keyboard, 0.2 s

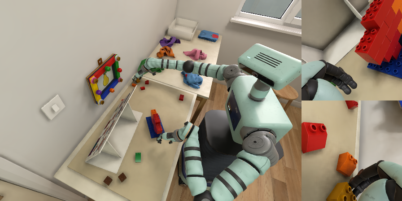R -63 842 939, -19 94 28, -82 0 -57, 29, tips 13 18 105, 18 59 105, 4 59 106. L 133 798 368, 0 100 0, 99 0 -15, 42, tips 13 -12 104, 18 -66 105, 3 -67 105. Base. Camera 868, 5 76 65, 100 -6 0

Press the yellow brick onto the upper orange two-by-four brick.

R> d1 r12 s1 x16 thumb 1 15 -4 index -1 -7 -2 middle 0 -5 -1 L> x1
